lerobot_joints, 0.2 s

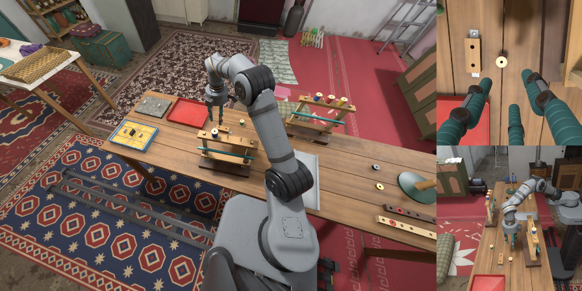R joints -15 -31 47 67 -22 79 -112, 526 371 222, -1 -2 -100, -69 -73 2, 48. Torso joints 836. Base. Camera 5 190 854, 49 17 -86, 32 -95 0
{"j1.pos": -15.2, "j2.pos": -31.2, "j3.pos": 47.3, "j4.pos": 67.3, "j5.pos": -22.4, "j6.pos": 78.6, "j7.pos": -112.2, "grip.pos": 38, "t1.pos": 835.7, "forward.pos": 0.0, "left.pos": 0.0, "turn_left.pos": 0.0}

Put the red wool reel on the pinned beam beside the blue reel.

{"j1.pos": -12.0, "j2.pos": -34.6, "j3.pos": 54.1, "j4.pos": 66.4, "j5.pos": -19.7, "j6.pos": 70.6, "j7.pos": -109.2, "grip.pos": 38, "t1.pos": 836.0, "forward.pos": 0.0, "left.pos": -0.2, "turn_left.pos": 0.0}
